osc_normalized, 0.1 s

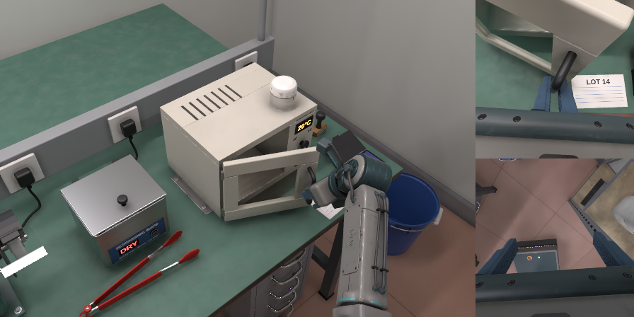R 726 -240 978, 0 0 -100, 0 -100 0, 110. L 575 480 854, 44 40 -80, 67 -74 -1, 10. Camera -107 588 1652, 69 6 -72, 10 -100 1

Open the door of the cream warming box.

[0.000, 0.001, 0.000, 0.000, 0.000, 0.000, -1.00, -0.141, 0.024, 0.001, 0.004, -0.003, -0.007, 1.00]
